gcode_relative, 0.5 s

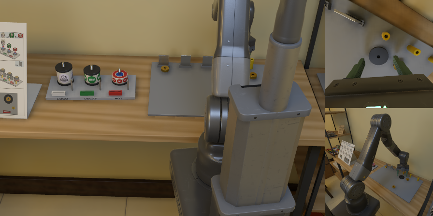R 533 -163 44, 0 0 -100, 37 -93 0, 74. Base. Camera -807 298 975, 77 -12 -62, -14 -99 1

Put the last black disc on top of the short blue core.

G91 G1 X0.5 Y2.3 Z-0.1
